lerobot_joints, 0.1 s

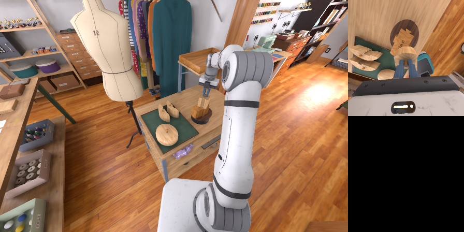R joints 0 33 80 0 67 23, 663 1 278, -1 0 -100, -39 -92 0, 12. Torso joints 526. Camera 3 157 757, 68 6 -73, 9 -100 0
{"j1.pos": -0.1, "j2.pos": 32.9, "j3.pos": 80.1, "j4.pos": 0.1, "j5.pos": 67.5, "j6.pos": 23.2, "grip.pos": 11, "t1.pos": 526.0}

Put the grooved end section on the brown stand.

{"j1.pos": 3.1, "j2.pos": 39.8, "j3.pos": 68.1, "j4.pos": -0.3, "j5.pos": 72.0, "j6.pos": 38.1, "grip.pos": 0, "t1.pos": 526.1}
